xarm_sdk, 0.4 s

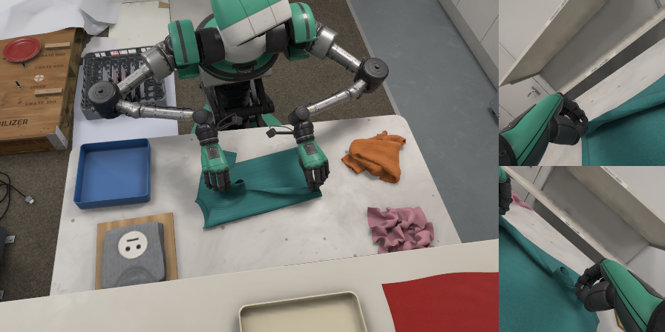R 588 -176 51, 38 1 -92, 92 3 38, 0, tips 17 47 121, 23 58 126, 4 56 124, -12 51 122, -28 53 109. L 650 93 44, 50 2 -87, -87 -3 -50, 0, tips 16 -46 122, 21 -59 126, 4 -54 125, -12 -52 122, -28 -53 109. Base. Camera 1168 -263 1093, -51 15 -85, 25 97 2
right.set_servo_cartesian([588.2, -175.6, 51.0, 157.4, 0.1, 91.9])
right.set_gripper_position(0)
right.move_thumb(16.5, 46.9, 121.4)
right.move_index(22.6, 57.7, 125.8)
right.move_middle(4.3, 55.6, 124.4)
right.move_ring(-12.3, 50.8, 121.7)
right.move_little(-27.7, 52.7, 108.9)
left.set_servo_cartesian([650.5, 92.6, 43.9, -150.3, 0.3, -88.2])
left.set_gripper_position(0)
left.move_thumb(16.1, -46.5, 122.0)
left.move_index(20.7, -59.3, 125.8)
left.move_middle(3.9, -54.3, 124.5)
left.move_ring(-12.3, -51.5, 121.6)
left.move_little(-27.9, -52.7, 109.3)
base.move(0.0, 0.0, 0.0)

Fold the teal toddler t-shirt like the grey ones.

right.set_servo_cartesian([605.7, -175.5, 75.1, 157.5, 0.0, 91.9])
right.move_thumb(18.5, 68.6, 109.4)
right.move_index(19.5, 39.8, 118.5)
right.move_middle(4.9, 49.1, 120.9)
right.move_ring(-12.3, 50.7, 121.7)
right.move_little(-27.7, 52.6, 108.9)
left.set_servo_cartesian([661.0, 91.9, 58.8, -150.1, 0.1, -88.1])
left.move_thumb(18.6, -69.6, 109.9)
left.move_index(19.6, -40.1, 117.7)
left.move_middle(4.7, -48.1, 121.6)
left.move_ring(-12.3, -51.4, 121.6)
left.move_little(-27.8, -52.7, 109.3)
base.move(0.0, -0.1, 0.0)
